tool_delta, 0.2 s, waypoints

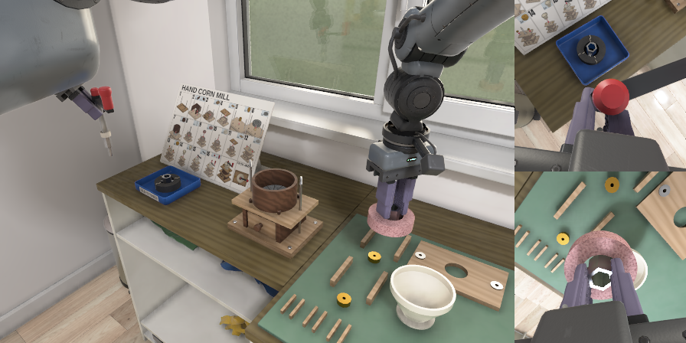R 227 376 534, 0 100 0, 96 0 29, 24. L -438 323 929, 57 82 7, 12 0 -99, 15. Base. Camera 1366, -1 49 87, 100 3 0

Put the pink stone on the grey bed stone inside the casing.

R547478491501500498476 L501500499500500500485 B500500500
